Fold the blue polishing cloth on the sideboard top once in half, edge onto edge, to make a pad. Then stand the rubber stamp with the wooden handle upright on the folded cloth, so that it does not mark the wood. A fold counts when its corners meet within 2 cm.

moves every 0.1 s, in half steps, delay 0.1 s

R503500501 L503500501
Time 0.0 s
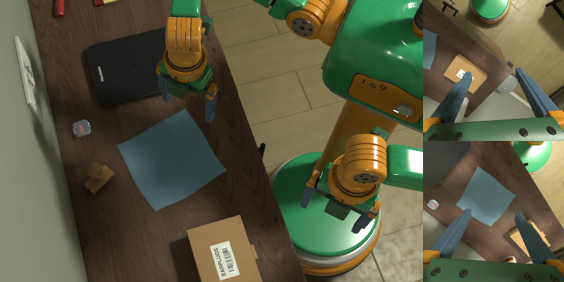C566 R490749377500600501587500451080e498696426 L550737320501600500587500451080e600689319

R498524496500492500500
R488564490500478500495
R483590484498470501500
R481598483498466501500
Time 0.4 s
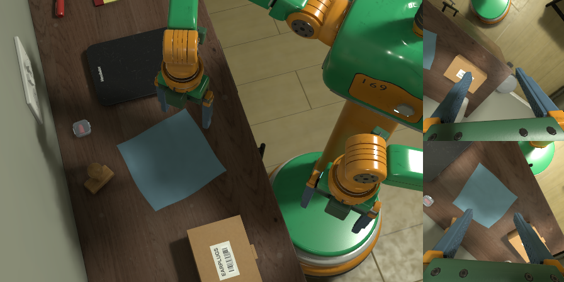C566 R487761375500600501593500463075e496700425 L550737320501600500587499451080e599689320

R481596485498466501500
R483594484498468501495 L505500502
R482596482498468501500
R481598483496466502500
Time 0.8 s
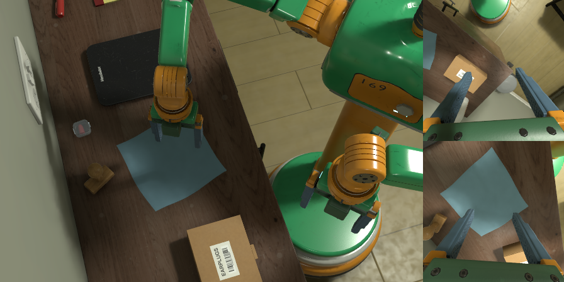C566 R483782372500600502599500487070e494700416 L550737320501600500587499451080e600689319

R487572486496474502500
R495532494
hold
hold
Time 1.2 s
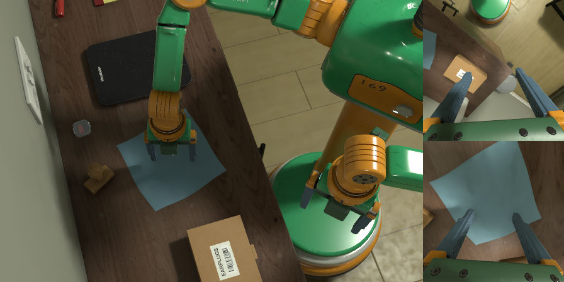C566 R480792370500600501600500499070e492702410 L550737320501600500587499451080e600689319

hold
hold
R502498499
R503496501
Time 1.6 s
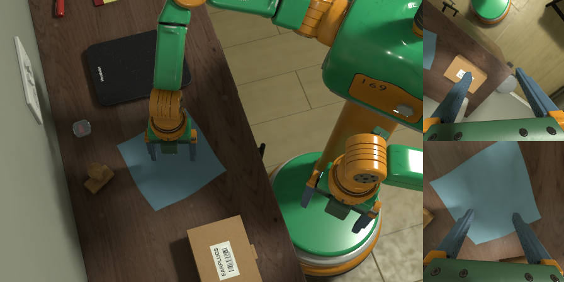C566 R480791370500600500600500498070e492702411 L550737320501600500587499451080e600689319

hold
hold
hold
R504524503
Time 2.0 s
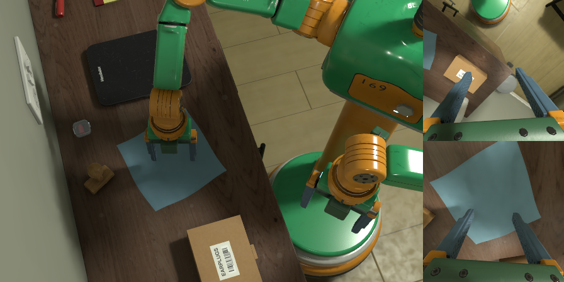C566 R481791370500600500600500498070e492702411 L550737320501600500587499451080e600689319

R502546504
R502542504
R503524501
R504514503
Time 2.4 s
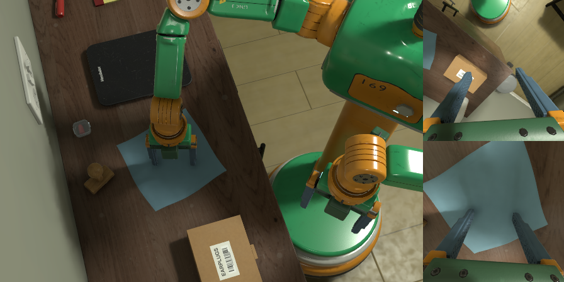C566 R480799370500600500600500499070e492705407 L550737320501600500587499451080e600689319

R504510503
hold
hold
hold
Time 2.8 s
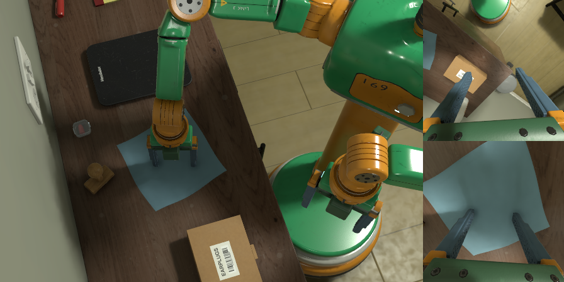C566 R481800370499600500600501499070e492705406 L550737320501600500587500451080e599689320

R508504503499492498500
R512502503499484498500
R520502504499476498500
R524502504501472497500e501494497
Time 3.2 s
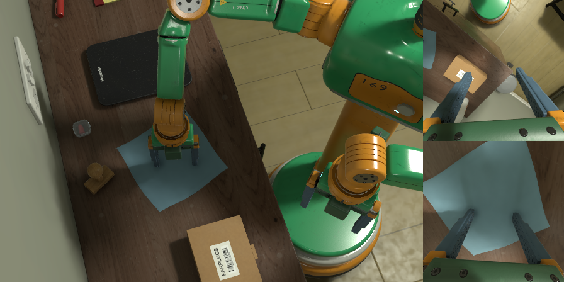C566 R482800371499600500600501509070e492705407 L550737320501600500587499451080e599689320

R524502504501470497500
R526502503500468500500
R527502505500466500500
R525502506501468497500
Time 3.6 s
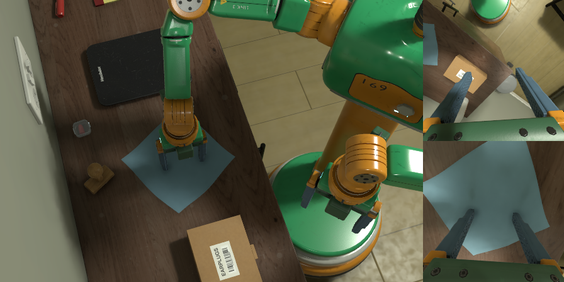C566 R487800371499600500595501531070e492703407 L550737320501600500587499451080e599689320

R525502506501468497500
R525502506500468500500
R523502507500468500500
R522502505499470498500
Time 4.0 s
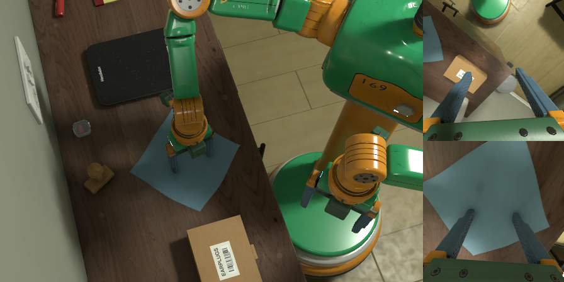C566 R491800371499600500585501552070e492703407 L550737320501600500587499451080e599689320

R518502505499476498500
R513500505500482500500
R509492505
R506480504
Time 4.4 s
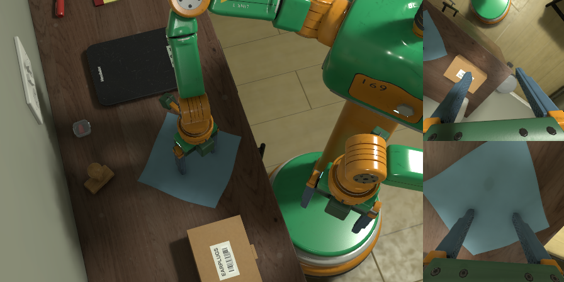C566 R493799372500600500578500563070e492703408 L550737320501600500587499451080e599689320

R504460503
R504448500500498500500
R505462502
hold
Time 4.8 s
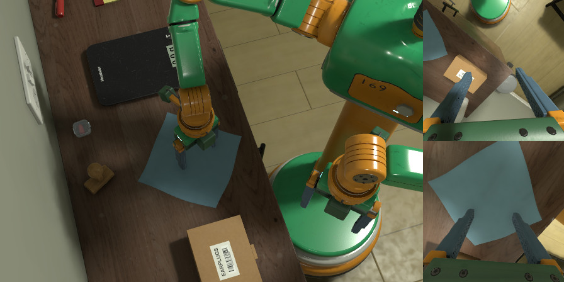C566 R493791372500600499578501563070e493700413 L550737320501600500587499451080e599689319

hold
hold
R495498509500498500497 L493516521508486503496
R493498517500494500493 L483532544514474506492
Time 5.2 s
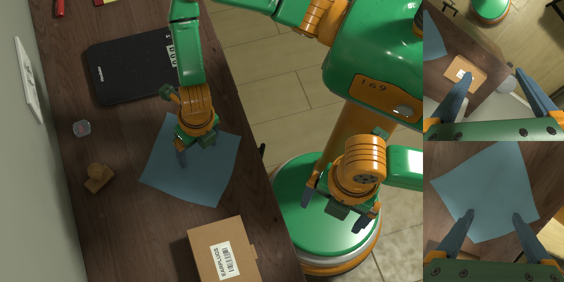C566 R493791372500600500577500564067e493701414 L549738321500600503589501455076e599690319

R491500522500492500500 L479540553517468507500
R491500522500492500497 L479540553519468506496
R491498522501492502500 L481540552520468508500
R493498521501492502497 L480540550520468508496
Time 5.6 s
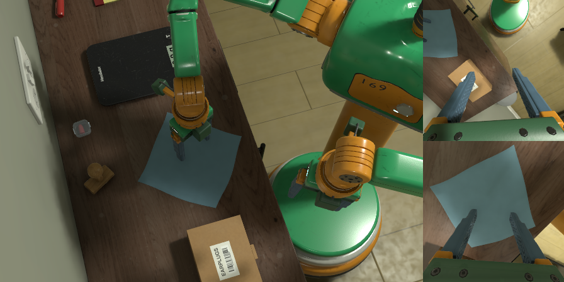C566 R490791377500600500573500568060e494704420 L544747332494599514597510477068e599695317

R493500521501492502500 L480538550520468508500
R493500523500492500496 L478538551520468508496
R493500523500492500500 L478538551519468506500
R493500523500492500497 L478538551519468506496
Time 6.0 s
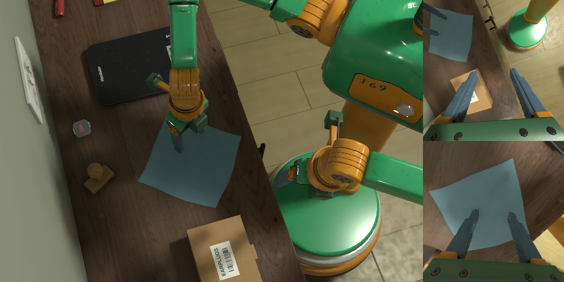C566 R488791381500600500569500572053e495703424 L539755343485596525599515502060e598700316

R493500523501492502500 L478538551520468508500
R493498521501492502497 L477538549520468508495
R493498521500492500500 L476538547520468508500
R493500521500492500497 L476538547520468508496
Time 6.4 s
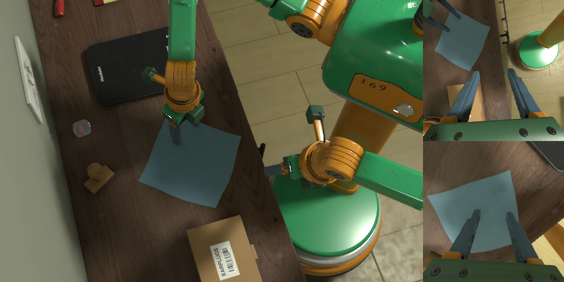C566 R486791386500600500565500576047e497699424 L534763353473591533594518528051e598706315

R493500521500492500500 L477538549520468508500
R493500521500492500496 L476538547517468507496
R491498522501492502500 L476538547517468507500e483514511
R491498522501492502497 L478536546520468508496e481516511
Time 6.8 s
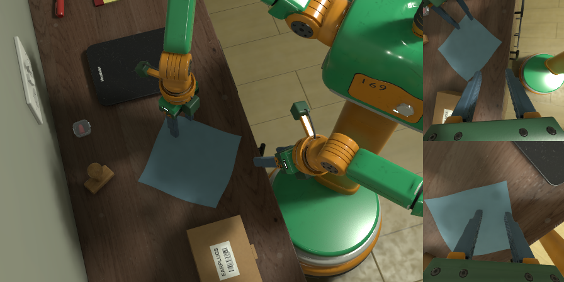C566 R484791390500600500560500580040e498696425 L528772364461585537584516551043e595711316

R493500521500492500500 L478536546520468508500e484526512
R493500521500492500497 L478538546518468509496e479540517
R493500521500492500500 L478538546517468507500e482550518
R493500521501492502496 L477538544519468506496
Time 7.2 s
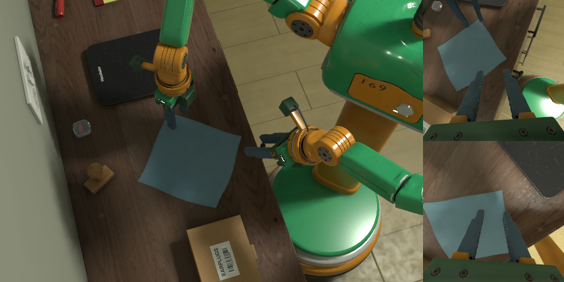C566 R482791395500600499555500584034e499694426 L523779374448577537569512572035e591718319

R492500520501492502500 L477538544520468508500
R492500520500492500497 L477538544518466509496
R494500521500492500500 L477538544517466507500
R494500521500494500500 L479534539517470507500
